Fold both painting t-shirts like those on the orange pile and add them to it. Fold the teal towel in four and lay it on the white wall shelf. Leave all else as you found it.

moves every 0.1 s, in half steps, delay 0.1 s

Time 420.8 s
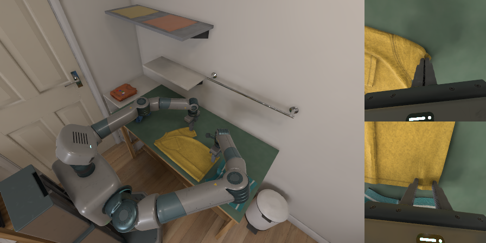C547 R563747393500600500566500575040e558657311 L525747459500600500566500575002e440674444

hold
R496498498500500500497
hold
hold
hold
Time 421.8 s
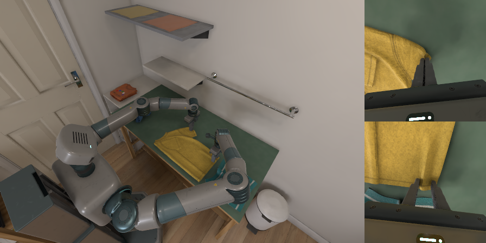C547 R563747393500600500566500575034e558657311 L525747459500600500566500575002e440674444

hold
hold
R497498500500500500500
R497498500500500500496
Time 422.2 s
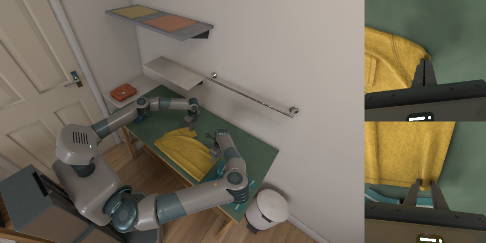C547 R563747393500600500566500575031e558657311 L525747459500600500566500575002e440674444

hold
R497500497500500500496
hold
R497500497500500500497
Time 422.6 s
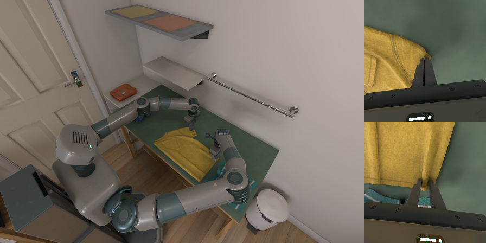C547 R563747393500600500566500575023e558657310 L525747459500600500566500575002e440674444

hold
R496498498500500500496
hold
R496500498500500500496
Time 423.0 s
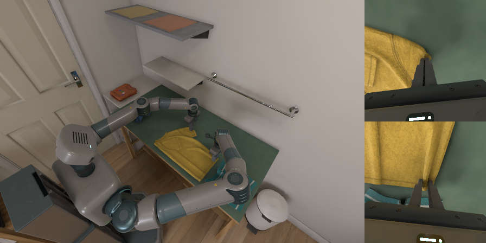C547 R563747393500600500566500575016e558657310 L525747459500600500566500575002e440674444

hold
R496500498500500500494
R496498498500500500494
hold
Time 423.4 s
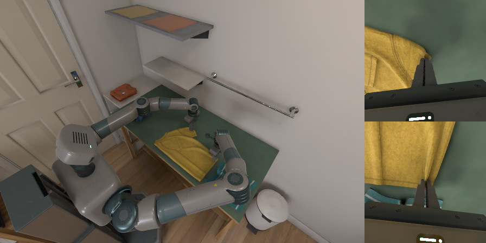C547 R563747392500600500566500575005e558657310 L525747459500600500566500575002e440674444

hold
R497500500
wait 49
R496494498503500497500 L487486504501500499500
R497490497504500496500 L478468509503500497500
R496484496507500493500 L472452514504500496500
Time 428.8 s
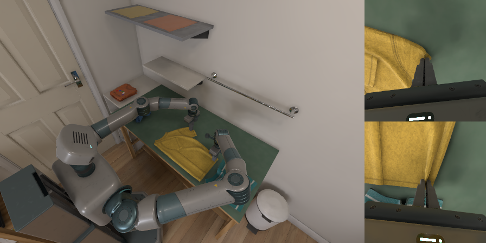C547 R562747392501600501566498575005e558657309 L524746459500600501566499575002e438673446

R497482497507500493500 L471444513504500496500
R496482496509500492500 L472442501506500495500
R497482497510500491500 L471442489507500493500
R496484496512500489500 L468438480509500492500
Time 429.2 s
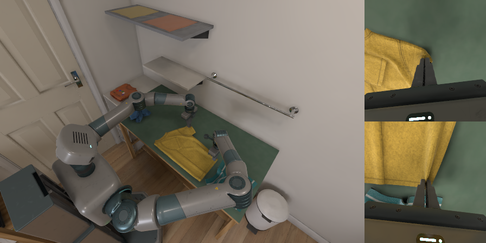C547 R562744392505600506566492575005e558655304 L519736460504600505566494575002e431666452

R494484497513500488500 L466438477507500493500
R493484495513500488500 L465444470506500492500
R492486494513500488500 L462454464507500493500
R492488494512500489500 L461458460509500492500
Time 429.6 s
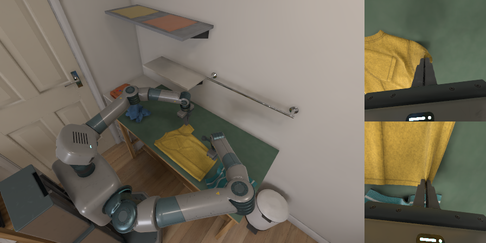C547 R561742391512598514565481574005e559654299 L514727455509599510565487575002e422659456

R492488491512500489500e500492476 L458462457507500493500
R492488491512500489500 L457468455507500493500
R492490491512500489500 L456476454507500493500e464470511
R490492492512500489500 L454482450507500493500
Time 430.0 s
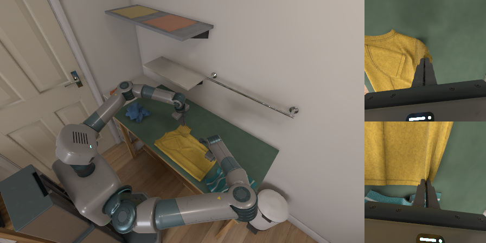C547 R560740390519596521563472572005e559652294 L507721448513598515564480574002e415653459

R490494492512500489500 L454486450507500493500
R489494491513500488500 L454494450507500493500
R489496491513500488500 L453504451509500492500
R489496491513500488500 L453510451509500492500
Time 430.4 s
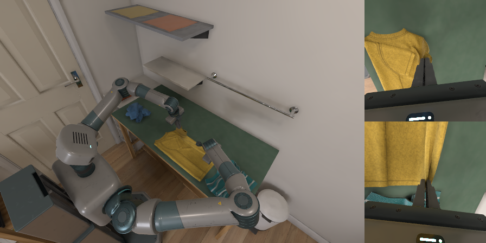C547 R559740388525592529561462570005e559653289 L499720439518596521563473572002e410649461

R491498490512500489500 L454514450509500492500
R492500491512500489500 L457520453507500493500
R490502492512500489500 L458528454507500493500
R490502492512500489500e502510485 L458534457507500493500
